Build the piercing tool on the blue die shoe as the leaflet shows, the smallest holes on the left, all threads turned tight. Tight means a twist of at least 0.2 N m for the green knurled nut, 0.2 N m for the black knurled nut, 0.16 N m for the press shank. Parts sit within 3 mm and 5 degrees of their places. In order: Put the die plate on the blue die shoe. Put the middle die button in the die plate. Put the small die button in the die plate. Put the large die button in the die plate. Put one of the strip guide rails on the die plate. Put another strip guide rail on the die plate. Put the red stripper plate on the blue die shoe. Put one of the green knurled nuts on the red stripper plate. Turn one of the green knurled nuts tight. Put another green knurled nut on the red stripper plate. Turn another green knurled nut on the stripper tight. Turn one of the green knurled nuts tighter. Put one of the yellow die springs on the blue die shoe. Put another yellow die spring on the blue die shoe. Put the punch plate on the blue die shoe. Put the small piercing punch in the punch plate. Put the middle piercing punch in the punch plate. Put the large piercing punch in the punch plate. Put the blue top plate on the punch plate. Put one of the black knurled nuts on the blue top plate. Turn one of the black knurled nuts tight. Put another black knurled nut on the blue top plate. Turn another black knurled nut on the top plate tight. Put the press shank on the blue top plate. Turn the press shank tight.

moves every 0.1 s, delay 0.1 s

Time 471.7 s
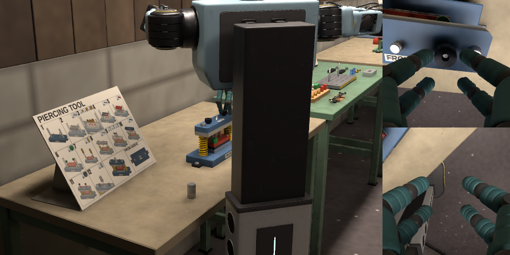C518 R579594696500600500597500525034t519475631i519525631m481525631r481475631e649546668 L532628701500600500544500590027t519522631i519479631m481479631r481521631e472545663

L499503506500449500500
L499502502500475500500i500504500m500504500
L500500497500511500500t500497499i500504499m500504499r500495498
L499500492500541500500t500492497i500513496m500511496r500490496
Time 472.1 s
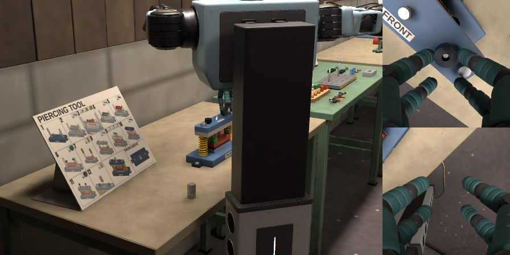C518 R579594696500600500597500525034t519475631i519525631m481525631r481475631e649546668 L533629703500600500476500597022t519518631i519480631m481482631r481517631e474545663

L498500489500561500500t500489495i500517493m500515494r500485493
L497500488500570500500t500491496i500515494m500510495r500490495
L495500489500573500500t500491497i500515495m500505498r500494498
L493499490500574499500i500513496m500502500r500498500
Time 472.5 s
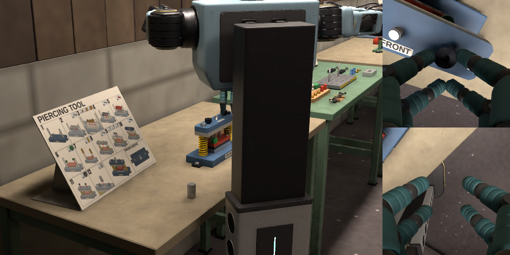C518 R579594696500600500597500525034t519475631i519525631m481525631r481475631e649546668 L533629702500600500517500598019t519517630i519482631m481493627r481506627e473546663

L490499492500575499500
L489500493500575499500m500502500
L488500496500575500500t499493498i500512496m500501500r500499500
L487500498500575500500i500510497m500499501r500501501
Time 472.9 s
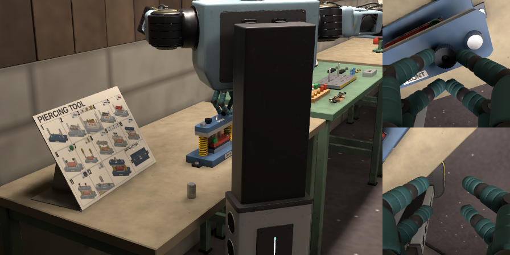C518 R579594696500600500597500525034t519475631i519525631m481525631r481475631e649546668 L531629698500600500589500545019t519517630i519482631m481493628r481506627e469546662

L487500501500575500500t500494499i500509497m500498501r500502501
L488500503500575500500t500495499i500508498m500497501r500503501e495498499
L489500505500574500500t500495499i500506498m500496501r500503501
L490500506500574500500t500496499i500504499m500496501r500504501
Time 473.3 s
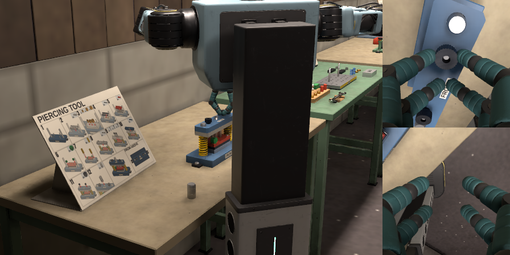C518 R579594696500600500597500525034t519475631i519525631m481525631r481475631e649546668 L527629698500600500593500464020t519518631i519482631m481491629r481508628e466546661

L492500508499574500500m500496501r500504501
L493500509499575500500t500496499i500503499
L496500510500575499500i500505499m500499501r500501501
L497500510500571499500t500494498i500507498m500502499r500498499
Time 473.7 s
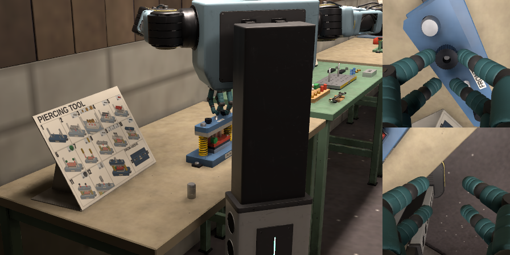C518 R579594696500600500597500525034t519475631i519525631m481525631r481475631e649546668 L525629701500600500537500407020t519518631i519482631m481487630r481512629e465546661

L499500508500551499500m500503499r500497499
L499500504500529500500
hold
hold
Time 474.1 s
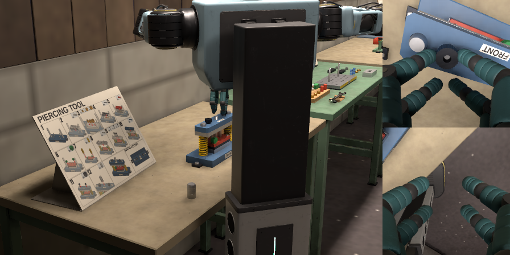C518 R579594696500600500597500525034t519475631i519525631m481525631r481475631e649546668 L524629703500600500475500403020t519518631i519482631m481489629r481510629e466547661

hold
Li500506498
L499499500t500497499i500503499
L499498500t500501500i500501500
L499497498501487500500t500502500i500498500m500498500r500502500
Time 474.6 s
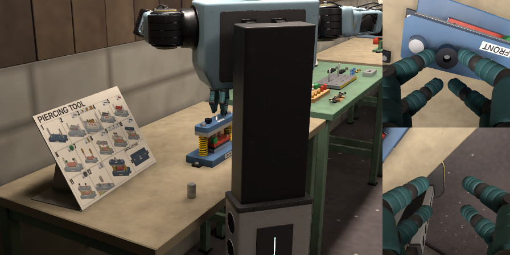C518 R579594696500600500597500525034t519475631i519525631m481525631r481475631e649546668 L524629704500600500472500404021t519519631i519482631m481489629r481510629e466547661

L498497494501465500500t500503500i500496500m500496500r500504500
L499497491500445500500
L500498488500432500500i500499500
L503498488500428500500e499496500
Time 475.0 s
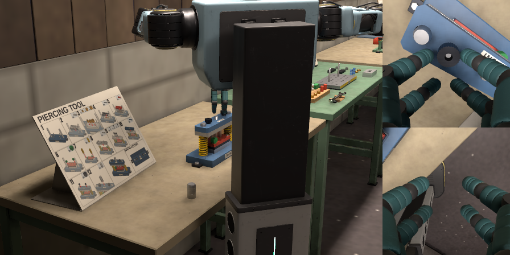C518 R579594696500600500597500525034t519475631i519525631m481525631r481475631e649546668 L524628703500600500500500400027t519522631i519479631m481486629r481513629e465547661

L505499489500426500500m500498501r500502501e502496501
L507499490500425500500i500499500m500496501r500505501e505496502
L508499492500425501500t500499500i500499500m500495502r500506502
L508500494500425501500m500495501r500506501
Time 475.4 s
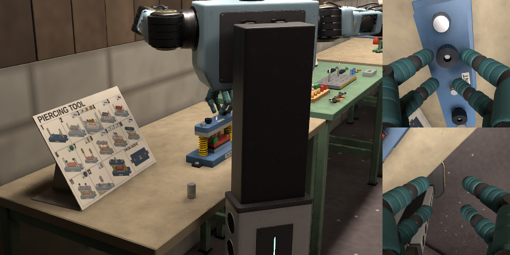C518 R579594696500600500597500525034t519475631i519525631m481525631r481475631e649546668 L526628699500600500579500439027t519522631i519479631m481483630r481516629e465545661

L509499496500425501500r500504501
L510499498500425500500
L510499500501426500500
L510500502501426500500
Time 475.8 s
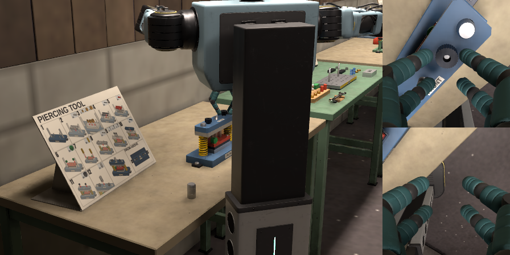C518 R579594696500600500597500525034t519475631i519525631m481525631r481475631e649546668 L529628698500600499598500518027t519521631i519478631m481479631r481521631e467545662

L509500504501425501500
L507500506500425500500
L505499508500425500500
L503500509500426500500
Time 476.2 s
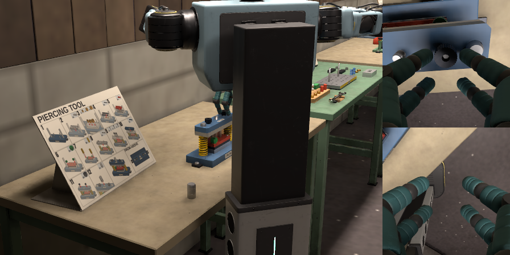C518 R579594696500600500597500525034t519475631i519525631m481525631r481475631e649546668 L532628700500600500554500584027t519521631i519478631m481479631r481521631e471545662

L501502509500426500500
L500503508501438501500t500495499i500505500m500504500r500496500e510499501
L499502504501460500500t500495499
L500501499501493500500t500496500i500499500
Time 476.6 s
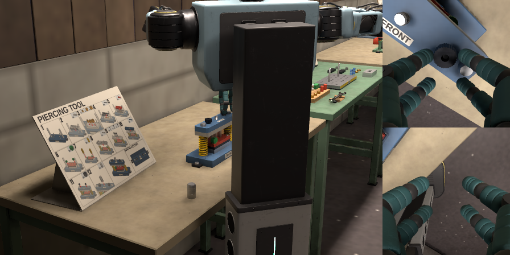C518 R579594696500600500597500525034t519475631i519525631m481525631r481475631e649546668 L533629703500600500480500598023t519519631i519480631m481481631r481519631e473546663

L499500494500527500500t500496498i500508497m500506498r500494498
L498500491500553500500t500489496i500518493m500515494r500486494
L497500489500567500500t500486494i500524490m500520491r500480491
L496500489500572500500i500522491m500514493r500485493
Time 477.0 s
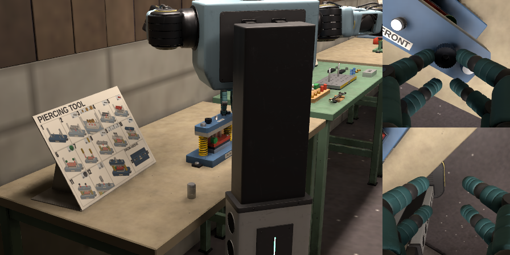C518 R579594696500600500597500525034t519475631i519525631m481525631r481475631e649546668 L533629702500600500508500600019t519517630i519481631m481491627r481509627e474545663

L494499489500574500500m500508497r500492497
L491499491499575500500t500488496i500520492m500506498r500494498
L489499492499575499500t500489496i500518493m500505498r500495498
L488499495499575499500t500490497i500517494m500504499r500496499
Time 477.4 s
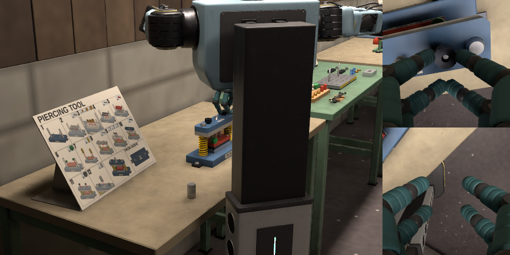C518 R579594696500600500597500525034t519475631i519525631m481525631r481475631e649546668 L531629699500600500578500563019t519516630i519482631m481494627r481506627e471545662

L487500497500574499500t500491497i500515495m500502499r500498499
L487500499500574500500t500492498i500514496m500501500r500499500
L487500502500575500500i500512496m500500499r500500499
L488500504500575500500t500493498i500511497m500499500r500501500
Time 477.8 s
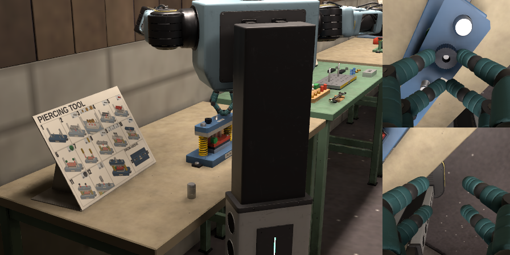C518 R579594696500600500597500525034t519475631i519525631m481525631r481475631e649546668 L528629698500600500599500485019t519517631i519482631m481493627r481507627e467546662

L490500506500575499500i500509497m500498501r500502501
L491500508500574499500t500493498e497500499
L493500510500574499500
L495500511500574500500i500508497
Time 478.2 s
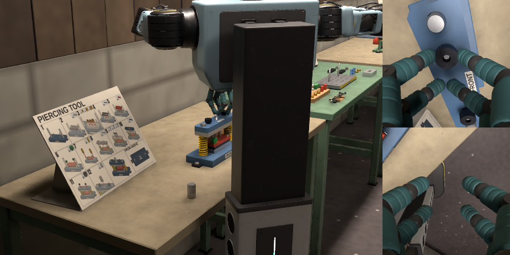C518 R579594696500600500597500525034t519475631i519525631m481525631r481475631e649546668 L525629700500600500555500417019t519518631i519482631m481491628r481508628e465546661

L498500511500575500500t500494498i500508498m500499500r500501500
L499500509500562500500i500507498
L500500506500540500500m500499500r500502500
Lt500493498r500501500
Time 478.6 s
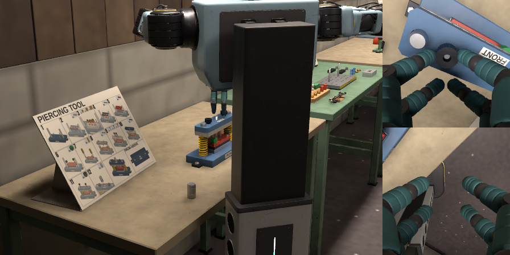C518 R579594696500600500597500525034t519475631i519525631m481525631r481475631e649546668 L524629703500600499482499402020t519518631i519482631m481490628r481509628e466547661

L500499501501507500500t500491497i500509497m500502499r500498499
Li500510497m500503499r500497499
Lr500497499
Lt500493498i500508498m500501500
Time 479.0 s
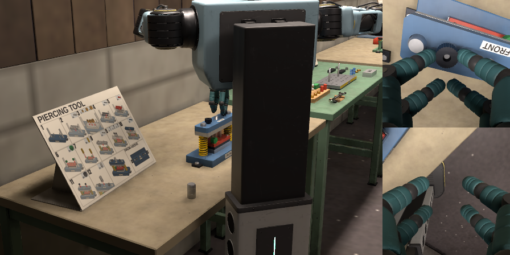C518 R579594696500600500597500525034t519475631i519525631m481525631r481475631e649546668 L524629704500600500472500404019t519518631i519482631m481492628r481508627e466547661

Lt500498499i500503499m500499500r500501500
L499498499500495500500t500501500i500499500m500498500r500503500
L499497496500476500500t500503500i500497500m500495501r500505501
L499496492500454500500i500497500
L500497489500437500500i500498500
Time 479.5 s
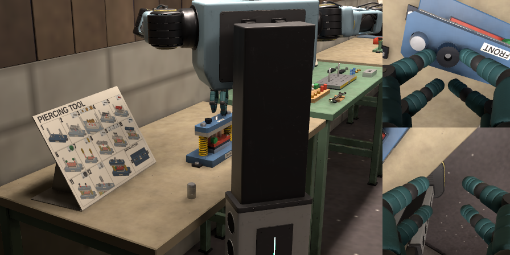C518 R579594696500600500597500525034t519475631i519525631m481525631r481475631e649546668 L524629703500600500484500401024t519521631i519481631m481489628r481511628e466547661

L501498488501429500500m500499500
L503499489501427500500e501495501
L506499490500426500500t500499500m500496501r500504501
L508499491500426500500
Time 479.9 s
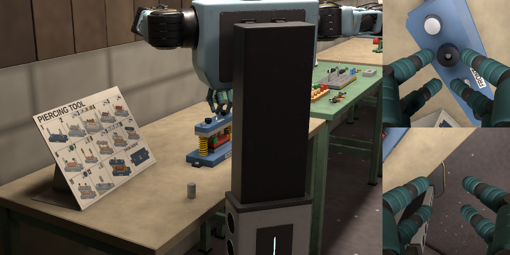C518 R579594696500600500597500525034t519475631i519525631m481525631r481475631e649546668 L525628700500600500557500418026t519522631i519479631m481488628r481512628e465546661

L508500493500425500500m500495501r500505501
L509500495500425501500i500499500m500495501r500505501
L510499497500425501500t499501500m500495502r500505502
L510499499500425500500
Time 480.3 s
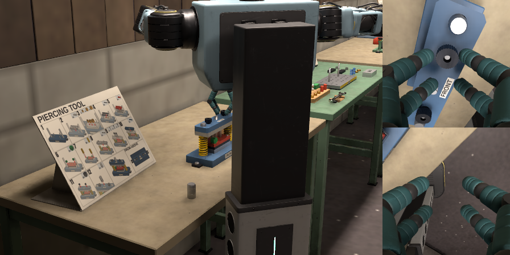C518 R579594696500600500597500525034t519475631i519525631m481525631r481475631e649546668 L527628699500600500597500476025t519521631i519479631m481483629r481517629e466545662

L510499501501425500500
L509500503501425500500
L508500505500426500500m500499500r500501500e512498502
L506500507500425500500
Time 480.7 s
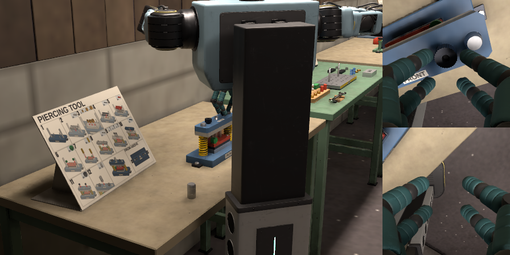C518 R579594696500600500597500525034t519475631i519525631m481525631r481475631e649546668 L531628699500600500577500564027t518522631i519478631m481479631r481521631e469545662

L504499508500426501500
L502501509500425501500
L500502509501429501500t500495500i500505500m500505500r500496500
L500503506501448500500
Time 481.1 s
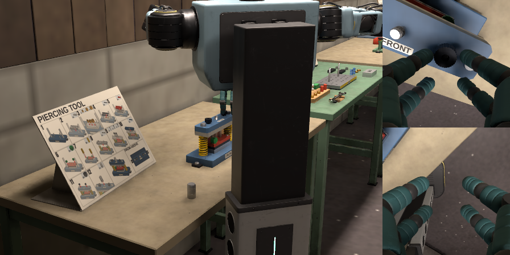C518 R579594696500600500597500525034t519475631i519525631m481525631r481475631e649546668 L532628702500600499515501599027t518522631i519478631m481479631r481521631e473545663

L499501502501475500500t500498500i500502500m500501500r500498500
L499500497500511500500t500496498i500508497m500507497r500494498
L498500493500541500500t500490496i500517493m500515494r500487495
L498500490500562499500t500489495i500518492m500516493r500485493
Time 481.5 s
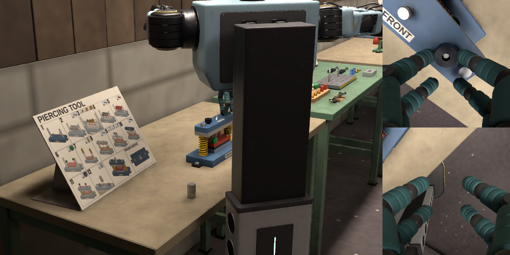C518 R579594696500600500597500525034t519475631i519525631m481525631r481475631e649546668 L533629703500600500482500598020t518518630i519481631m481485630r481515630e474545663

L496500489500571499500t500492497i500515494m500509496r500491496
L494500489500574500500t500492497i500517493r500496498
L492500490500575500500t500491497i500518493m500504498r500495498
L490499492500575500500m500505498
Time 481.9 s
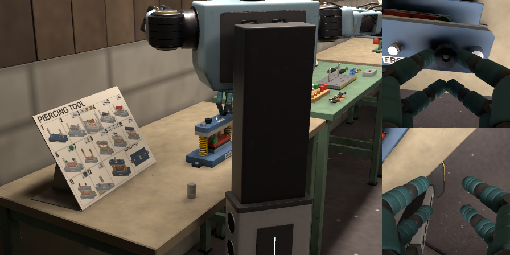C518 R579594696500600500597500525034t519475631i519525631m481525631r481475631e649546668 L532629700500600500555500584019t518517630i519482630m481494626r481507626e472545663

L489499494500575500500
L488499496500575499500
L487500498500576499500
L488500501500576500500e492500498
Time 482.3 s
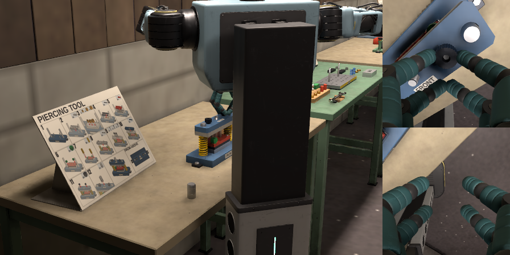C518 R579594696500600500597500525034t519475631i519525631m481525631r481475631e649546668 L529629698500600500599500517019t518517630i519482630m481494626r481507626e468546662

L488500503500576500500e495499499
L489499506500575500500
L491499507500575500500i500516494m500503499r500496499
L492499509500575500500
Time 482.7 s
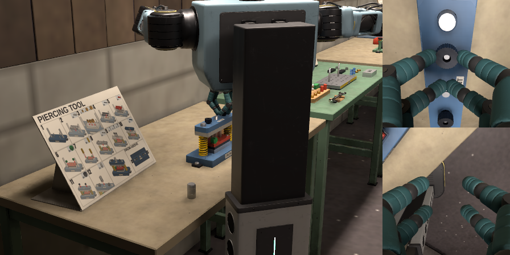C518 R579594696500600500597500525034t519475631i519525631m481525631r481475631e649546668 L526629699500600500584500447019t518518630i519483630m481494626r481507626e466545661

L494500510500575499500
L497500511500575499500
L499500511500572499500t501491497i500514494r500497498
L500499508500552500500
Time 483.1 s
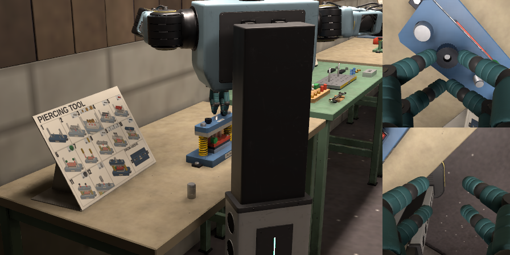C518 R579594696500600500597500525034t519475631i519525631m481525631r481475631e649546668 L524629702500600500508500400019t518518630i519483630m481494627r481506627e465547661

L500499504500530500500i500513495m500503499
Lt500489496m500503498
Li500515494m500505498r500495498
Lt500488496
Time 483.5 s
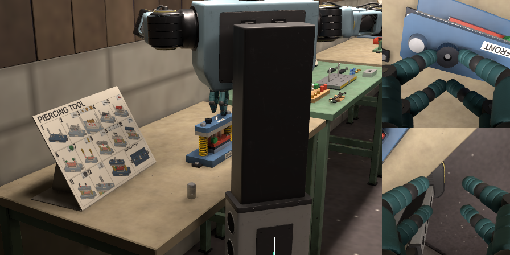C518 R579594696500600500597500525034t519475631i519525631m481525631r481475631e649546668 L524629704500600499473499404019t519519630i519483630m481494627r481507627e466548661

Lm500505498
hold
Lt500494498i500508497m500502499r500497499
L500498499t499500500i500499500m500499500r500500499
L500497497501487500500t500502500i500498500m500498500r500502500
L499496494501466500500t500502500i500498500m500498500r500503500
L499497491500445500500r500502500e496494499
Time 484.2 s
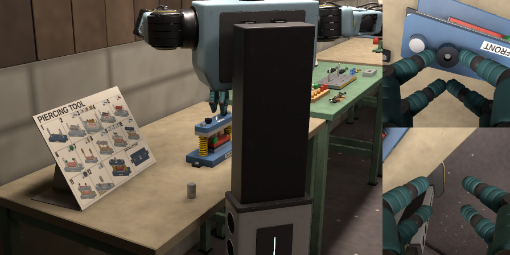C518 R579594696500600500597500525034t519475631i519525631m481525631r481475631e649546668 L524629704500600500475500403022t518521631i519482630m481493627r481508627e466547661

L500498489500433500500
L502499488500428500500
L504499489500426501500
L506499490500425501500
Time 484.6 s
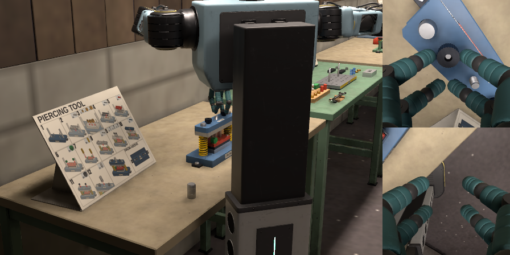C518 R579594696500600500597500525034t519475631i519525631m481525631r481475631e649546668 L524628701500600500529500404025t519522630i519481630m481492627r481509627e465545661

L508499492500425500500
L509500494501425500500t500499500i500499500m500493502r500506502
L510500496501425500500i500498500m500490503r500509503
L510500498500425500500m500490503r500509503e512497503
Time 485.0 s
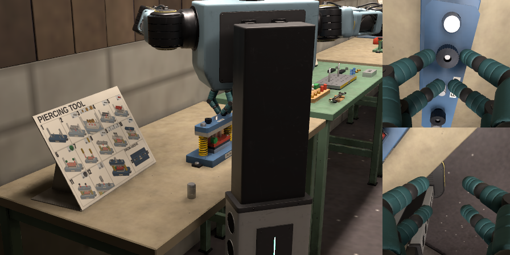C518 R579594696500600500597500525034t519475631i519525631m481525631r481475631e649546668 L526628699500600500590500457025t519522630i519481630m481491627r481510627e466545662

L510499500500425500500t500500501i500499501m500493503r500507503e513497503
L509499502500425500500t500501501i500499501m500495502
L509499504500426501500m500497501r500503501
L507499506500426501500
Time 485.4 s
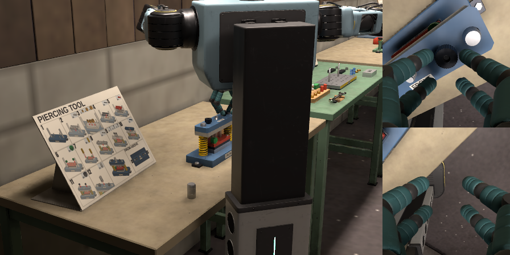C518 R579594696500600500597500525034t519475631i519525631m481525631r481475631e649546668 L530628699500600500588500547026t519521631i519479631m481480631r481520631e469544662

L506499507500426500500
L503500509501425500500
L501502510501425500500
L500503508501438500500t500497499i500505499m500504499r500496499
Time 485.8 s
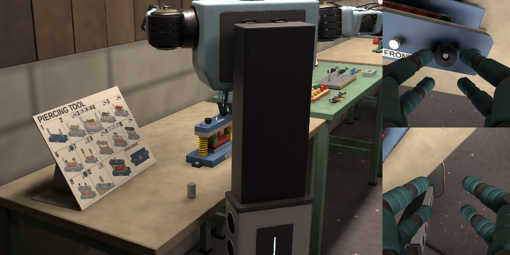C518 R579594696500600500597500525034t519475631i519525631m481525631r481475631e649546668 L532628701500600499535501594027t519522631i519478631m481479631r481521631e473544663

L499502504500460500500t500488496i500518494m500517494r500483494
L499501499500493500500t500496499i500507498m500506498r500494498
L499500495500527500500t500490497i500519493m500515494r500485494
L499500491500553500500t500485494i500525488m500517492r500483492
